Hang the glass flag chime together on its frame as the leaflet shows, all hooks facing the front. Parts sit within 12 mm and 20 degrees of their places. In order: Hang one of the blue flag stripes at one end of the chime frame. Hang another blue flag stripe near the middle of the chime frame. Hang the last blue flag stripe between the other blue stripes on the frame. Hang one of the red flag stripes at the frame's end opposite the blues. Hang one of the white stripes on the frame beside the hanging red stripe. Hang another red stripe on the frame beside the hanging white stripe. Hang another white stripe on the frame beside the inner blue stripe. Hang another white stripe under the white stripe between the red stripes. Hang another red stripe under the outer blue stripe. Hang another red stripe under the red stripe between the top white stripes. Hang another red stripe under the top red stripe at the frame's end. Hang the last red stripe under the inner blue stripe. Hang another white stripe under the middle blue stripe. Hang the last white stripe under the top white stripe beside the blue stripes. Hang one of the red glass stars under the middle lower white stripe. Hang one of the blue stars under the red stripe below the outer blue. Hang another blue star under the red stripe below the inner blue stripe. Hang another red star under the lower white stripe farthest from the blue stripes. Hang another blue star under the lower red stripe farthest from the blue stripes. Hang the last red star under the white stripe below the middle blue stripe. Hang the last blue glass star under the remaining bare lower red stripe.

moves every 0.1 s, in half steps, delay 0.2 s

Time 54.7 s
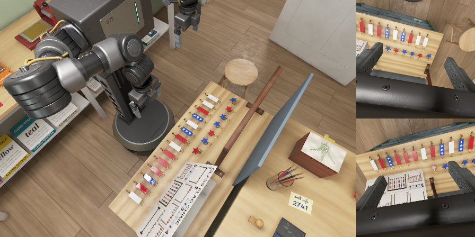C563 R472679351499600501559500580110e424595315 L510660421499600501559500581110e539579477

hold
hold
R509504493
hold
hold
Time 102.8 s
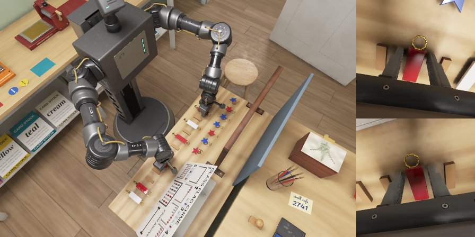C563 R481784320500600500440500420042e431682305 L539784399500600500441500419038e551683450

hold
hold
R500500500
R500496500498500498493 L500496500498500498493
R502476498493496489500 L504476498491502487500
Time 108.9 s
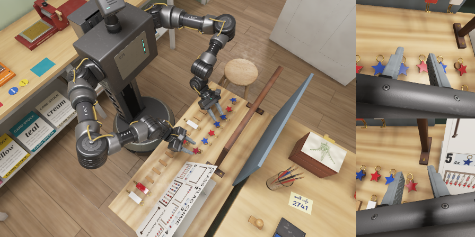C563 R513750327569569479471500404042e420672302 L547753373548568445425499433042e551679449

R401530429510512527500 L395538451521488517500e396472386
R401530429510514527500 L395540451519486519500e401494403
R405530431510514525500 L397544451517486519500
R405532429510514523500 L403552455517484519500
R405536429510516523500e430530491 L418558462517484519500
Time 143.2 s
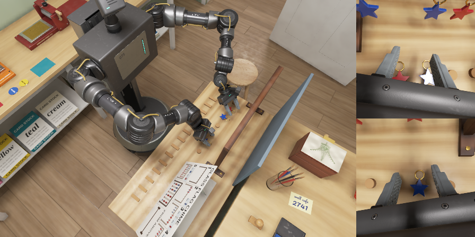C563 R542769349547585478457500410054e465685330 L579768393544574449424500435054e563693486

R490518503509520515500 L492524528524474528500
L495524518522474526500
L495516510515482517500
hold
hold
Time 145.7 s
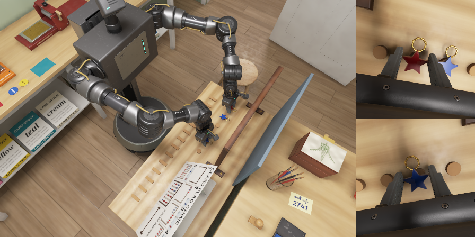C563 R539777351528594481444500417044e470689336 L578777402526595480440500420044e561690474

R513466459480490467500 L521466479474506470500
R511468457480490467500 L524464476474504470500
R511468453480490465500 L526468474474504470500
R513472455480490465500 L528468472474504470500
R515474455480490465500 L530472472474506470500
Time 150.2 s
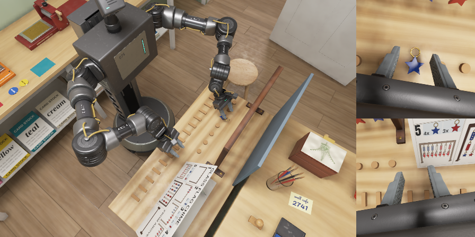C563 R499748326548583473451500413042e426668305 L570771389539585465433500426054e560693470

L498508502507494509500
hold
hold
hold
L502530498509500513500
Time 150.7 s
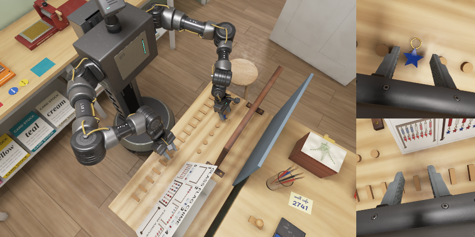C563 R492752325534590474440499420042e426666306 L567774390530593478441500419054e557693462

L502556500518500523500
L500560502522500530500
L498538502518500525500
L496516504511500515500
hold
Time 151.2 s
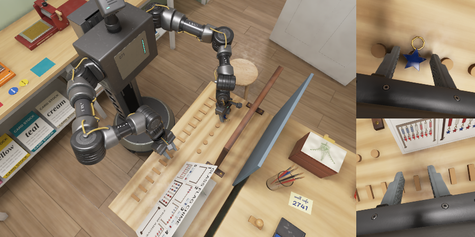C563 R492752325534590474440499420042e426666306 L568783390516598488441500419054e554697454

R500500502 L500498502
L500498500500500500489
hold
hold
L500500500
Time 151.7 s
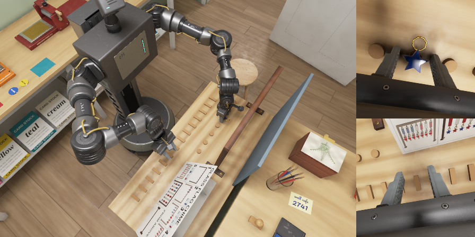C563 R492752325534590474440499420042e426666306 L567784390512599492441500419054e553697453

L502496500498500498492
L504478498491500487500
L506458494484500477500
L503448486476500468504
L500454476476500468500
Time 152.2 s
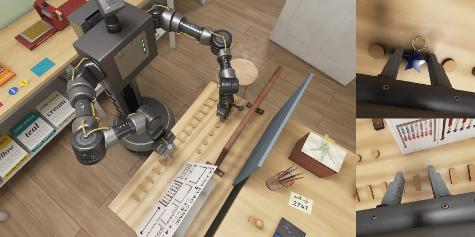C563 R492752325534590474440499420042e426666306 L568782390517598488441500419044e555696457

L495460460476500468500
L494464445476500468500e491488481
L490466437474500468500
L488468435474500468500
L488472435476500468500
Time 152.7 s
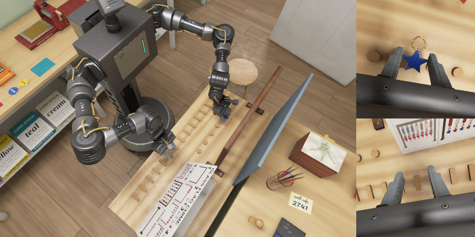C563 R492752325534590474440499420042e426667306 L567771381542586470441500419044e555692456

L488476435476500466500
L491476433476500466500
L491476433476500468500
L494478435476502468500
L498480440474502466500
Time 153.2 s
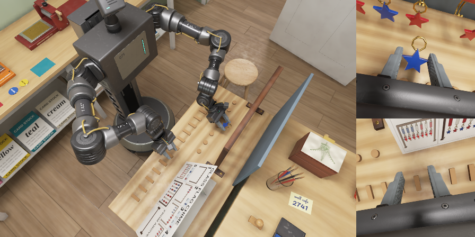C563 R492752325534590474440499420042e426666306 L565765365562564455441500419044e549695446

L503482450474502466500
L509484461476500470500
L508488478485500479500
hold
L500498500498500498500
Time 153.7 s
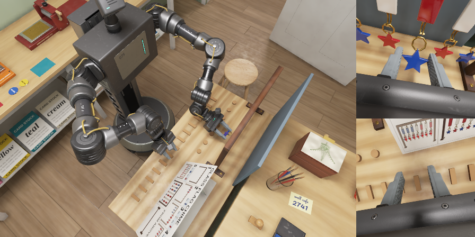C563 R492752325534590474440499420042e426666306 L566760352575536445441500419044e544697438

hold
hold
L515506489496498494500
L531512480491498485500
L536518476486498477500
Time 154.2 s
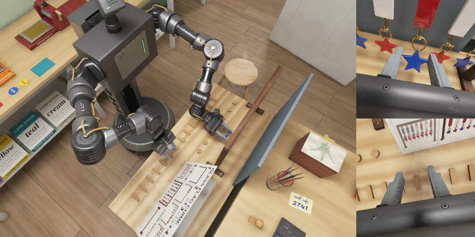C563 R492752325534590474440499420042e426666306 L566760352576533445441500419044e543697437

L527520482484500477500
L513518489487500481500
L506512494491500487510
L502506498494500494505
hold
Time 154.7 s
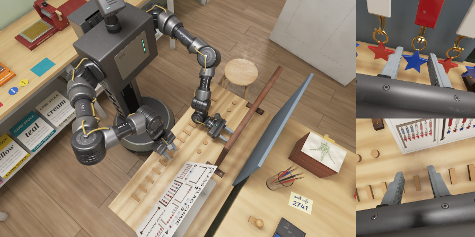C563 R492752325534590474440499420042e426666306 L572764348581515443442501418044e536700430

hold
L500500502
hold
L498500504502500502500
L479500513507508509500
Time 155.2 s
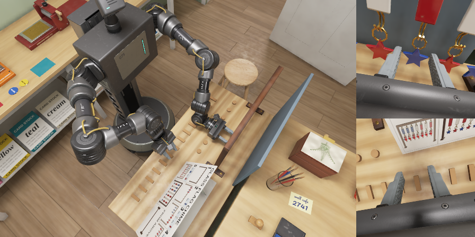C563 R492752325534590474440499420042e426666306 L572765348581512443442501418049e535701430

L462502523513516517500
L452500529518522523500
L456498529520522523500
L456492527520522523500e537446543
L452490527523522522500e541460549
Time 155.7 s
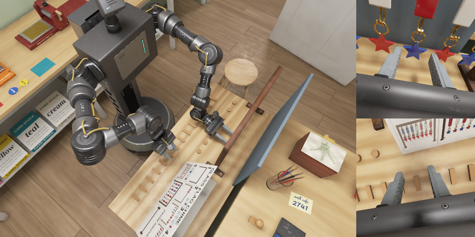C563 R492752325534590474440499420042e426667306 L565765352573526437434501425049e541691435

L456488525523522522500e540468555
L460490523523524520500e538478555
L469492518523524520500e532482554
L473496516525524518500
L479496513525522518500
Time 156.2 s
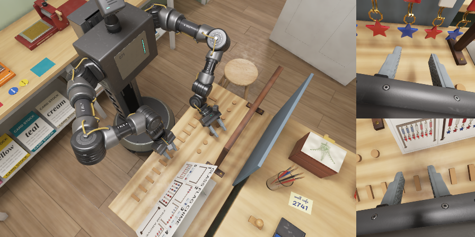C563 R492752325534590474440499420042e426667306 L555763358554550432421501439049e550684448

L481498511525522516500
L487500507515514511500
hold
hold
hold
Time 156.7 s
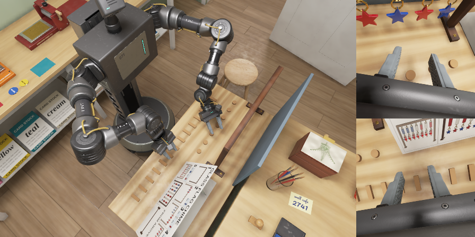C563 R492752325534590474440499420042e426667306 L551762360536566434412500452049e552679452

hold
L500500500
hold
hold
hold
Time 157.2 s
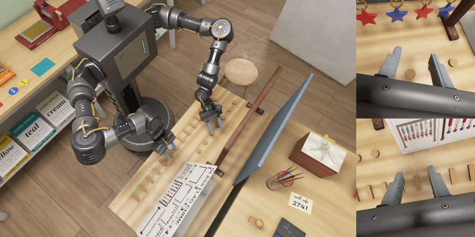C563 R492752325534590474440499420042e426667306 L551762360536567435412499452049e552679452

hold
hold
hold
hold
hold
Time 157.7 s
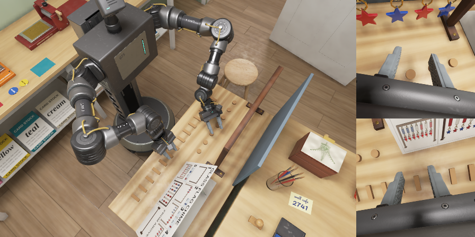C563 R492752325534590474440499420042e426667306 L551762360536567435412499452049e552679452

done
